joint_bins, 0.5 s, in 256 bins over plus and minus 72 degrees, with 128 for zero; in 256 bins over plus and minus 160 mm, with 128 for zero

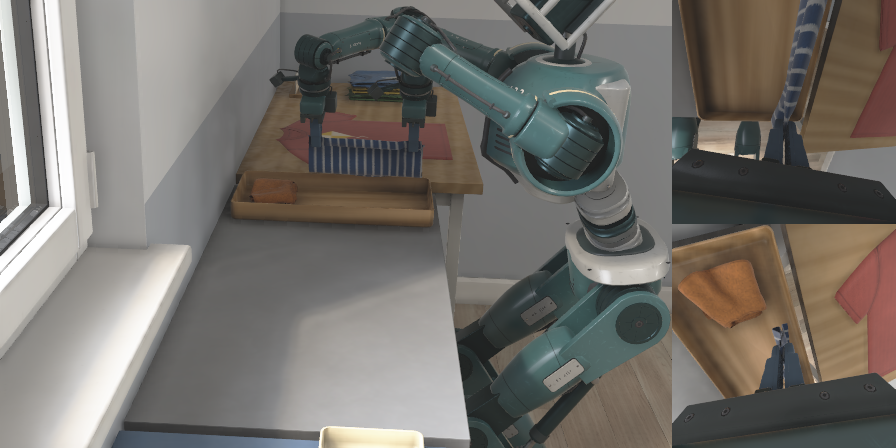R joints 108 30 -104 87 -81 100 -122, 500 -188 896, -3 -27 -96, -7 -96 27, 5. L joints 119 -7 -100 97 118 -59 94, 292 -173 900, -3 -26 -97, -6 -96 26, 5. Torso joints 252. Base. Camera 359 1727 1461, 5 -93 -37, -100 -6 3

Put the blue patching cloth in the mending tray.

119 121 123 130 119 122 131 1 124 127 114 140 112 151 146 0 128 128 128 128
